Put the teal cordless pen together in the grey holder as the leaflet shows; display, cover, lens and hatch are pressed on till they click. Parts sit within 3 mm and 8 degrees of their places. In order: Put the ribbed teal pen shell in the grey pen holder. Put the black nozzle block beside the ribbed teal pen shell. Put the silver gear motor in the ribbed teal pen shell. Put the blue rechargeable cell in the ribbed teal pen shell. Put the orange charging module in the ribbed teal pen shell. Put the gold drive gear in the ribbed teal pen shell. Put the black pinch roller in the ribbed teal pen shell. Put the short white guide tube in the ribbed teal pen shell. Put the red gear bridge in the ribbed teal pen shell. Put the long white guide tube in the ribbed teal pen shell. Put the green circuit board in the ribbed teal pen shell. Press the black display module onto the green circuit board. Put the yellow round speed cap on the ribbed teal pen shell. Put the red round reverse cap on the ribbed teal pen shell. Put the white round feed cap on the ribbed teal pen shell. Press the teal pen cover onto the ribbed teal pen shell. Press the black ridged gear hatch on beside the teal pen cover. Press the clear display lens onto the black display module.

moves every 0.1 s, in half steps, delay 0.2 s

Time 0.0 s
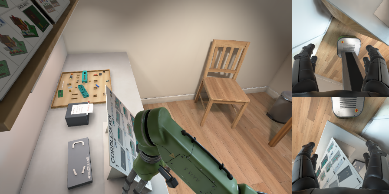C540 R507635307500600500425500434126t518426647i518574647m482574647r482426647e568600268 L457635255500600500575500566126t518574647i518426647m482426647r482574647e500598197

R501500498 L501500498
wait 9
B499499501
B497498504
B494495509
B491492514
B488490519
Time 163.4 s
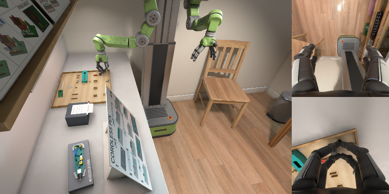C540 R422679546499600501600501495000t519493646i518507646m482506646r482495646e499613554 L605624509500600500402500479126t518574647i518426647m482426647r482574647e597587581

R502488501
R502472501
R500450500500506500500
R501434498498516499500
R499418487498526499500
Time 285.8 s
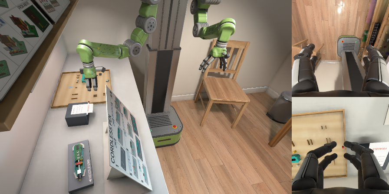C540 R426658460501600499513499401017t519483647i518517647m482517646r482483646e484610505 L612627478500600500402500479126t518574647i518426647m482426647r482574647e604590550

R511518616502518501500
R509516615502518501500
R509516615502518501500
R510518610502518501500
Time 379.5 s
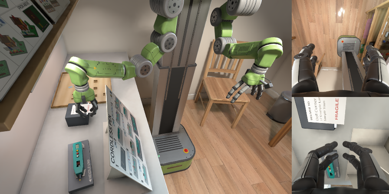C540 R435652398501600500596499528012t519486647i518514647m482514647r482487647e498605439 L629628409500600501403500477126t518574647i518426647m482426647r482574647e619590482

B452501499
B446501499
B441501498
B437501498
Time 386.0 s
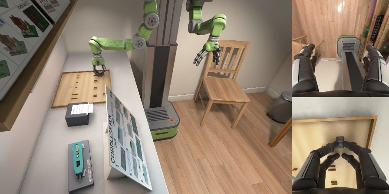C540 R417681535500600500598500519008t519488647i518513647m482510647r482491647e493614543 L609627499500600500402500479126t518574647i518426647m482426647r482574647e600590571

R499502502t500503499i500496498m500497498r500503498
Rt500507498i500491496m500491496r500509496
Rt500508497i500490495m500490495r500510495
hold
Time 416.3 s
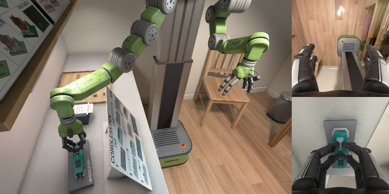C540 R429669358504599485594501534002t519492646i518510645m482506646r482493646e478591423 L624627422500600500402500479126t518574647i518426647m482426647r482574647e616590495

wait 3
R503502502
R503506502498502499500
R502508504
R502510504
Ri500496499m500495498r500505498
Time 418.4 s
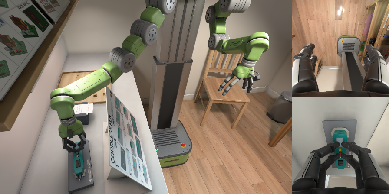C540 R429669358505599485594501533003t518491646i518510646m482508646r482492646e477591423 L624627422500600500402500479126t518574647i518426647m482426647r482574647e616590495

R502460501t500492500i500508500m500509500r500492500
R501450506t500487500i500513500m500514500r500487500
R498442513t500484500i500517500m500517500r500483500
R496442524t500483500i500519500m500518500r500481500
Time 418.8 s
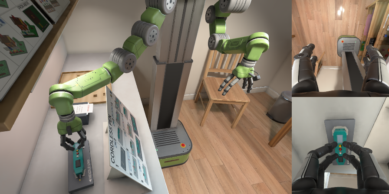C540 R429663358504599485594501533015t518484646i518515646m482515647r482485646e478592424 L624627422500600500402500479126t518574647i518426647m482426647r482574647e616590495

R488448535t500482500i500519500m500519500r500481500
R485458543t500482500i500519500m500519500r500481500
R486468546t500487500i500514500m500514500r500486500
R487474544
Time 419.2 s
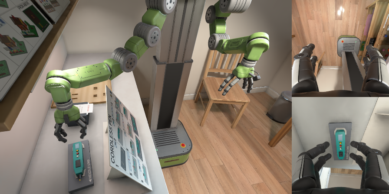C540 R428653362504599484594501533053t518465647i518534647m482534647r482466647e479593427 L624627422500600500402500479126t518574647i518426647m482426647r482574647e616590495

R489480538
R489484534
R493486529m500501500
R494488523
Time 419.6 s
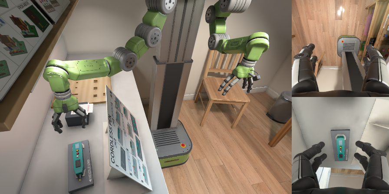C540 R424647371504599484594501533079t518452647i518547647m482547647r482453647e479594432 L624627423500600500402500479126t518574647i518426647m482426647r482574647e616590495

R497492512
R501496506
hold
hold
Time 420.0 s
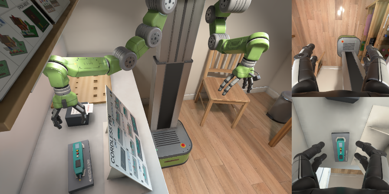C540 R423645375504599485594501533079t518452647i518547647m482548647r482453647e479594434 L624627422500600500402500479126t518574647i518426647m482426647r482574647e616590495

hold
hold
hold
hold
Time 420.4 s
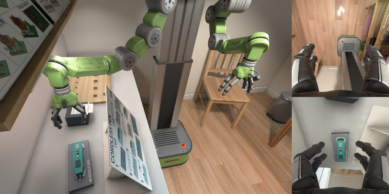C540 R423645375505599485594501533079t518452647i518547647m482548647r482453647e479594434 L624627422500600500402500479126t518574647i518426647m482426647r482574647e616590495

hold
hold
hold
hold
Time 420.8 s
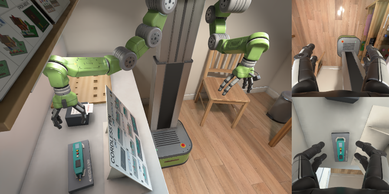C540 R423645375505599485594501533079t518452647i518547647m482548647r482453647e479594434 L624627422500600500402500479126t518574647i518426647m482426647r482574647e616590495

done
